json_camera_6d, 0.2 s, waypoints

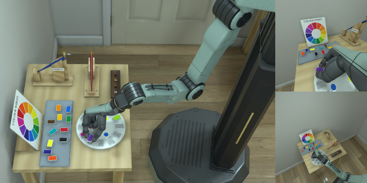R -186 175 1597, -26 91 31, -85 -37 38, 5, tips 21 37 149, 21 71 151, 8 52 82, -13 49 74. Camera 1460, 6 -58 -81
{"arm": {"position": [-0.186, 0.175, 1.597], "rotation": [-0.464, 0.166, -0.870, -0.846, -0.373, 0.380], "gripper": 0.005, "thumb": [0.021, 0.037, 0.149], "index": [0.021, 0.071, 0.151], "middle": [0.008, 0.052, 0.082], "ring": [-0.013, 0.049, 0.074]}}

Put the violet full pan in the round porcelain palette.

{"arm": {"position": [-0.184, 0.176, 1.598], "rotation": [-0.454, 0.173, -0.874, -0.856, -0.356, 0.375], "gripper": 0.000, "thumb": [0.021, 0.042, 0.148], "index": [0.022, 0.067, 0.150], "middle": [0.008, 0.052, 0.083], "ring": [-0.013, 0.049, 0.074]}}
